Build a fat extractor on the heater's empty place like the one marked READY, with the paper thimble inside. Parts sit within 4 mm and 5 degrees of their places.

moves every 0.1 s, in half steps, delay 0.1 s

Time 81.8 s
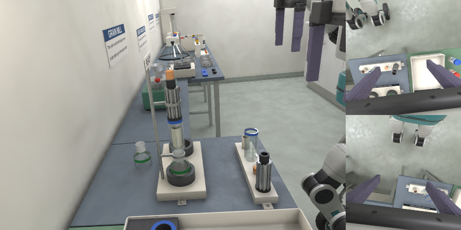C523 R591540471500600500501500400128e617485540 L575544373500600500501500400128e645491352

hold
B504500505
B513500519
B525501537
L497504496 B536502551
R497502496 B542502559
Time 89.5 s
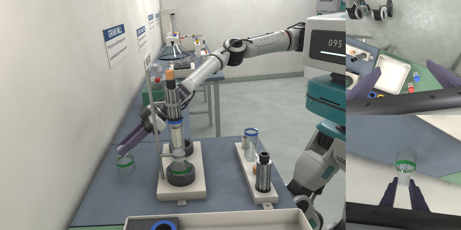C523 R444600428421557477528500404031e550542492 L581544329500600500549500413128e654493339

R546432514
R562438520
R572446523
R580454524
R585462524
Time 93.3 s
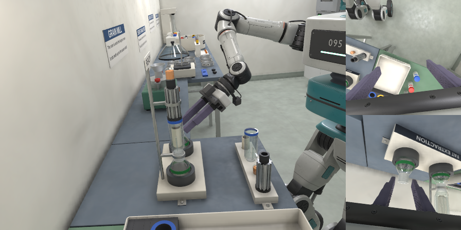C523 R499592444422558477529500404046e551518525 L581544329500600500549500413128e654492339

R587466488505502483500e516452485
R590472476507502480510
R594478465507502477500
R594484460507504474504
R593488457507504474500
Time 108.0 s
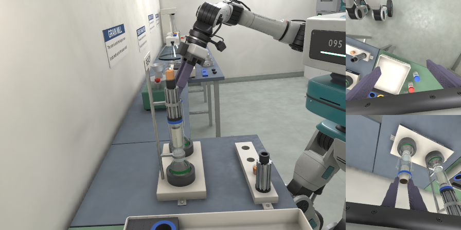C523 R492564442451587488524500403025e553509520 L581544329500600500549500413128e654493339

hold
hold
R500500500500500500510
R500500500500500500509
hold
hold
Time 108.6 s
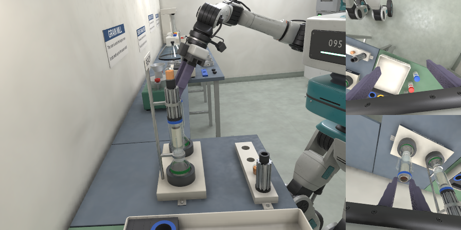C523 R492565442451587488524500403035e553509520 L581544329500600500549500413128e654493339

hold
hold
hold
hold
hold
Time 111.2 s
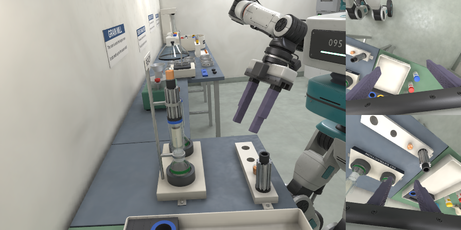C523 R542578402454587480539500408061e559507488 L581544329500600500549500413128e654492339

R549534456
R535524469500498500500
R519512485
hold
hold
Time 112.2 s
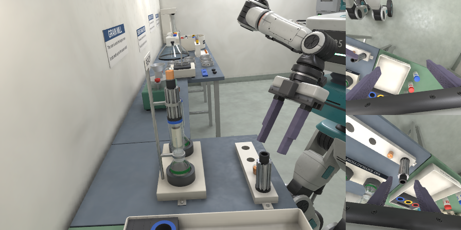C523 R553588390455587478543500410061e563512476 L581544329500600500549500413128e654492339

R473552485500500500489
R481542489500500500500
R485530492
R493516496
hold
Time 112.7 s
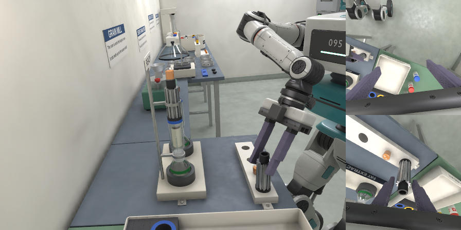C523 R546600387455587478543500410050e562520472 L581544329500600500549500413128e654492339

hold
R500498500500500500484
hold
hold
hold
hold
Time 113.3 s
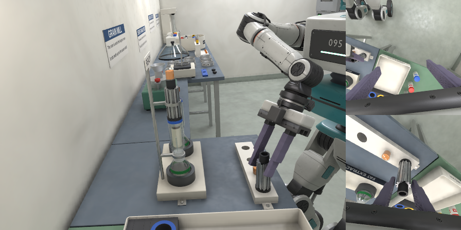C523 R546601387455587478543500410037e562521472 L581544329500600500549500413128e654492339

hold
hold
R500500500500500500495
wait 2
R500476500
R499452502
R489434509
R480424520
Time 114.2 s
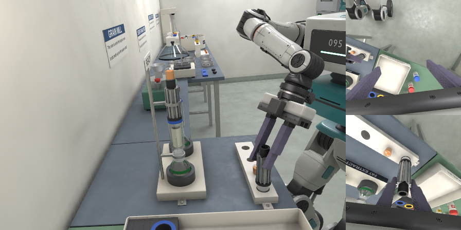C523 R546594387455587478544500410037e563518473 L581544329500600500549500413128e654492339

R471418530
R463416537
R457416540e495458549
R455418543
R453420544
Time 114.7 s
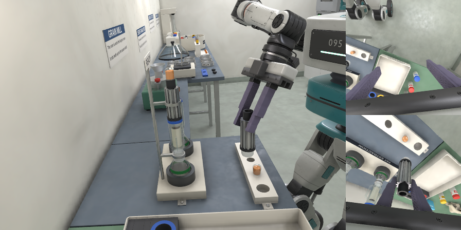C523 R536571397455587478544500410037e561507485 L581544329500600500549500413128e654492339

R451422547
R449424549
R448426550
R445430553
R443434553
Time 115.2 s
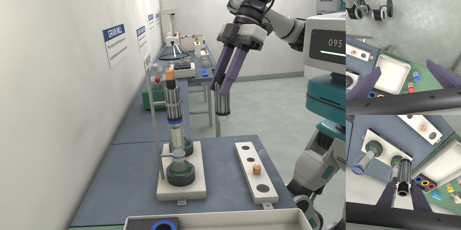C523 R522550410455587478544500410037e559501498 L581544329500600500549500413128e654492339

R439440558
R437446559
R435454562
R432466565
R431488567
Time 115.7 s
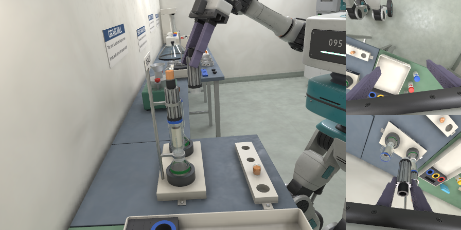C523 R504535427455587478544500410037e559499509 L581544329500600500549500413128e654492339

R433508564
R448522550
R468524533
R485516514
hold
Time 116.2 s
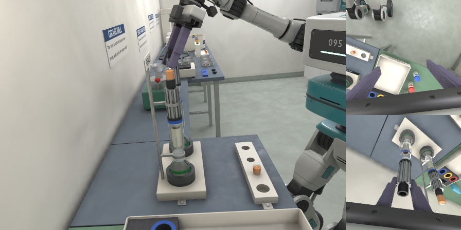C523 R490538441455587478543500410037e556503517 L581544329500600500549500413128e654492339

hold
hold
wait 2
R503520500
R503540500
R499542502
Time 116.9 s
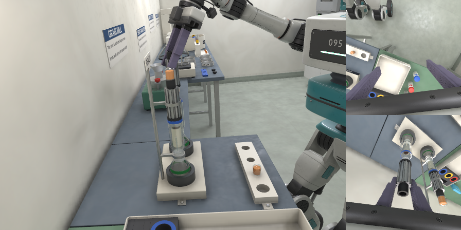C523 R491540441455587478543500410037e555504518 L581544329500600500549500413128e654492339

R500534500e498508511
R503530500
R503524500
R499514502
R499504502
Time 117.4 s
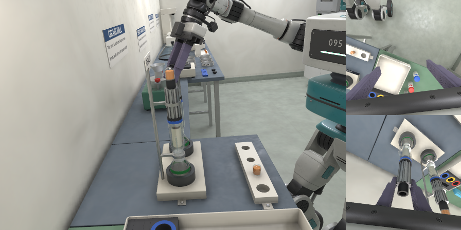C523 R491550441455587478543500410037e554507521 L581544329500600500549500413128e654492339

hold
hold
hold
R500502500500500500515
hold
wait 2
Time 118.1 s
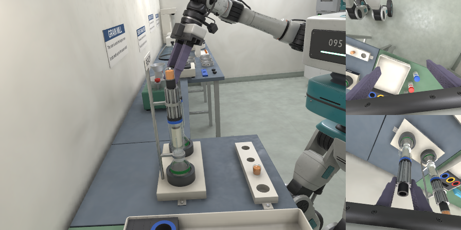C523 R491550441455587478543499410048e554507521 L581544329500600500549500413128e654492339

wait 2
R500500500
hold
R512492508
R535478517
R555472519
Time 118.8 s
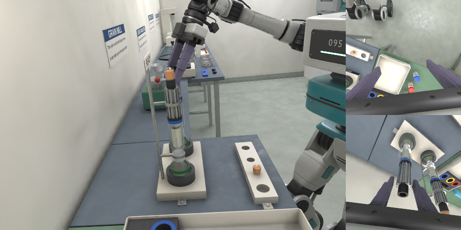C523 R493549442455587478543500410052e554507522 L581544329500600500549500413128e654492339

R565480517501502498500
R572502502501504498500
R580528482500504500500
R579550468500506500497
R572560460501508498500e498494469
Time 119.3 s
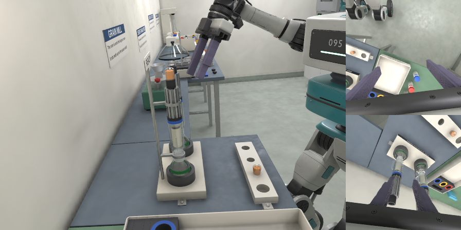C523 R512550442454586479541500409052e557504529 L581544329500600500549500413128e654492339

R566568454500506497500e496496459
R562570453498506499500 L500500500
R559570454500508500500
R558572452500508500500
R555572450500508500500
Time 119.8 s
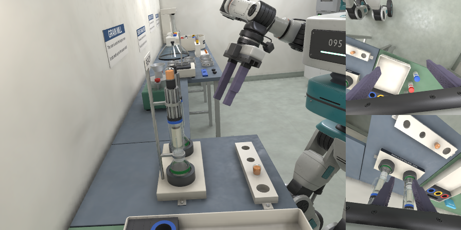C523 R530569429452586483534500406049e556503517 L581544329500600500549500413128e654492339

R553574451498508499500
R552574450498506499497
R549576450500506500500
R548574449500506500500
R546572450498506499500
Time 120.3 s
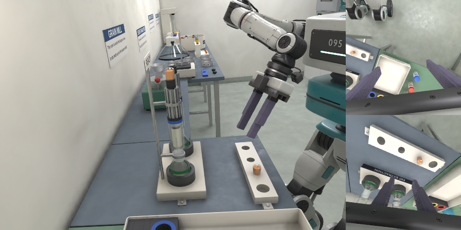C523 R545590415451586487527500404046e555510495 L581544329500600500549500413128e654492339

R541564456498504499500
R529548467
R518528479
R508512491500500500500
hold
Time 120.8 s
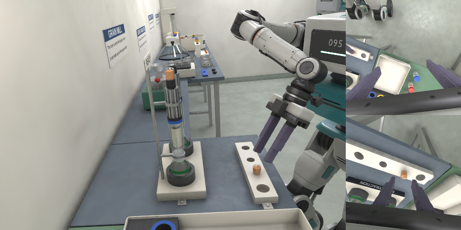C523 R553604406452587488524500403046e559519479 L581544329500600500549500413128e654492339

hold
R490518499500500500495
R480536496500500500491
R478540494
R481534494500500500489
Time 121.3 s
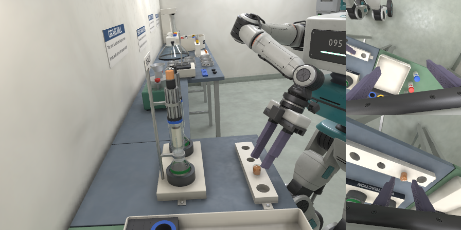C523 R551608405451587488524500403046e559521478 L581544329500600500549500413128e654492339

R484528497
R489522498
R493512499
hold
hold
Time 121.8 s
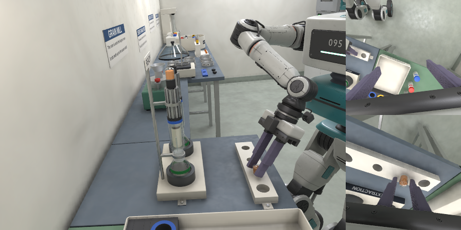C523 R547615404452587488524500403035e558526477 L581544329500600500549500413128e654492339

R500498500500500500483
hold
hold
R500500500
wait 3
R500500500500500500494
hold
hold
R500478500
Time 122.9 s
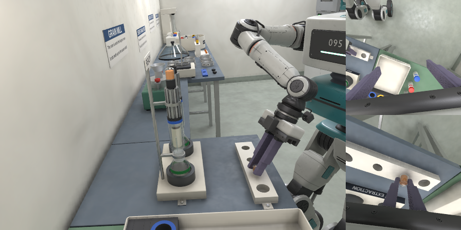C523 R547615404451587488524500403023e558526477 L581544329500600500549500413128e654492339

R500454500
R493436505
R486428509
R478418516
R473410519
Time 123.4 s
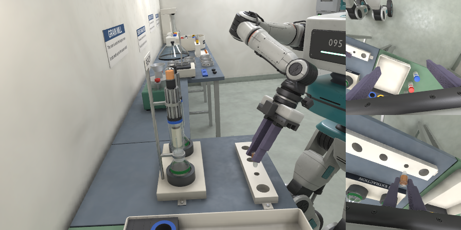C523 R546601405451587488524500403023e558518481 L581544329500600500549500413128e654492339

R467408522
R465410522
R460412524500500500500e506458542
R461412527
R459412528
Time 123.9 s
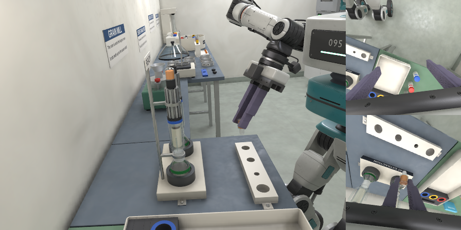C523 R537576412452587488524500403023e558507493 L581544329500600500549500413128e654493339

R457414528
R454416529
R452418530
R451420532
R450420533
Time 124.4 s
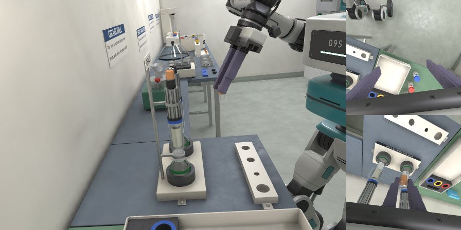C523 R524552420452587488524500403023e559499503 L581544329500600500549500413128e654493339

R446424535
R442428539
R438434541
R433442543
R429458547
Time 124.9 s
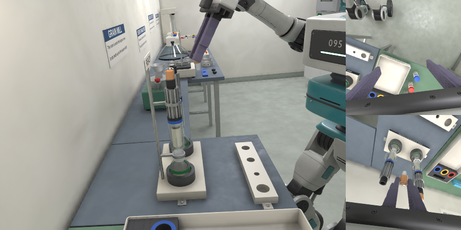C523 R509531430452587488524500403023e561496507 L581544329500600500549500413128e654493339

R429474547
R440492538
R458506527
R478508516
hold
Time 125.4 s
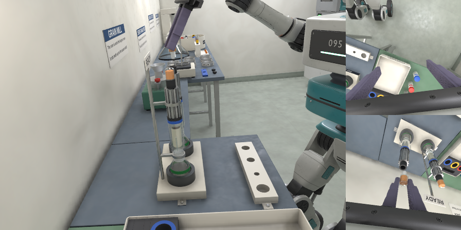C523 R492526441452587488524500403023e560497508 L581544329500600500549500413128e654493339

hold
hold
hold
hold
R501518498
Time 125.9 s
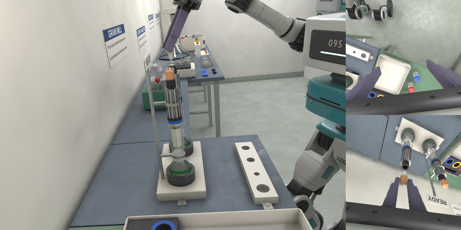C523 R491526442451587488524500403023e560497509 L581544329500600500549500413128e654493339

R501536498498500499500
R499538502
R500532503
R501528498
R500534500
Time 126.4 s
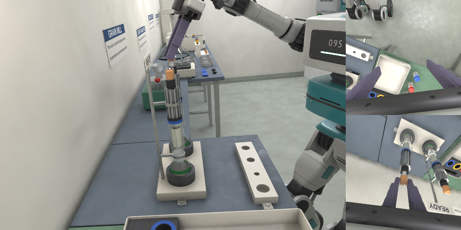C523 R492533442451586487524499403023e558500513 L581544329500600500549500413128e654493339

R497542500
R496542499
R496534499
hold
hold
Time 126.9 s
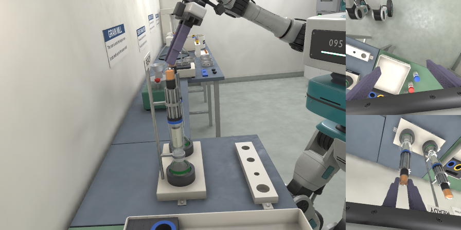C523 R492536442450586487524499403023e557502514 L582544329500600500549500413128e654493339

R497512500
R499500502
R500496500
R500496500
hold
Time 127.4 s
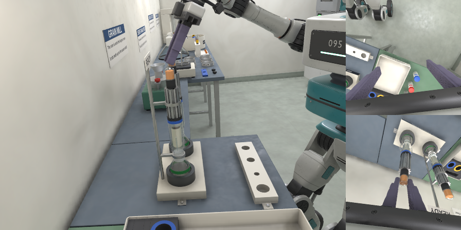C523 R491536442452587488524499403023e557501513 L581544329500600500549500413128e654493339

hold
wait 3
R503498500
hold
hold
hold
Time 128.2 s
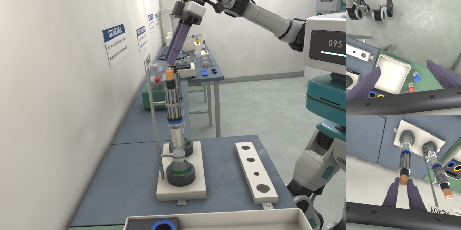C523 R492536442452587488524499403023e557501513 L581544329500600500549500413128e654493339

R500502500
R500504500500500500516
R500504500
hold
hold
hold
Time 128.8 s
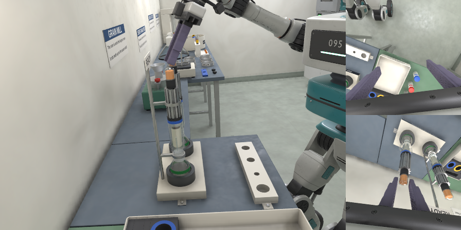C523 R492536442452587488524499403039e557501513 L581544329500600500549500413128e654493339

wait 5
R500502500
hold
hold
hold
R519488506e508484512
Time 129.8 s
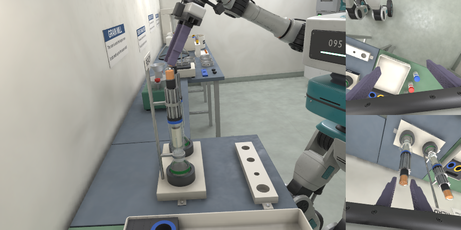C523 R492537442452587488524499403039e557502514 L581544329500600500549500413128e654493339

R543474511500500500507
R558464516
R565462517500500500517
R566460515
R565462514501500498522
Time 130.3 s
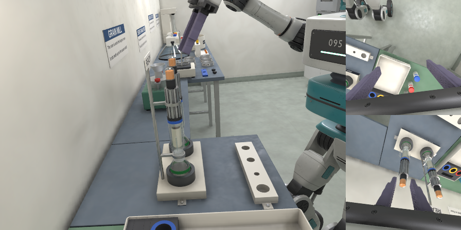C523 R505528445451586487524499403049e560496520 L581544329500600500549500413128e654492339

R552470514
R535480509
R517490505
hold
hold
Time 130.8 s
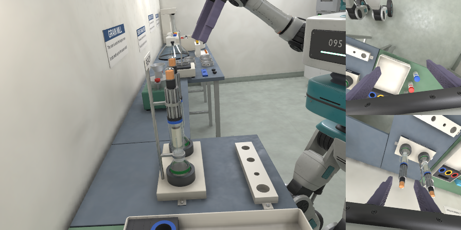C523 R516522448451587488524500403061e564492524 L581544329500600500549500413128e654492339

hold
hold
hold
hold
hold
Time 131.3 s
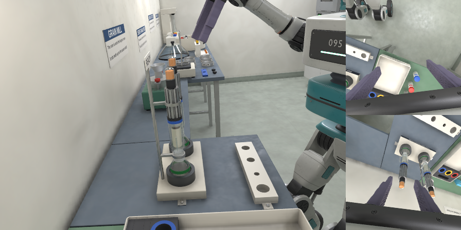C523 R515522448452587488524500403061e564492524 L581544329500600500549500413128e654492339

hold
hold
hold
hold
hold
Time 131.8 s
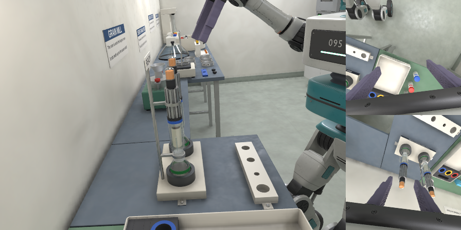C523 R515522448452587488524500403061e564492524 L581544329500600500549500413128e654492339

done
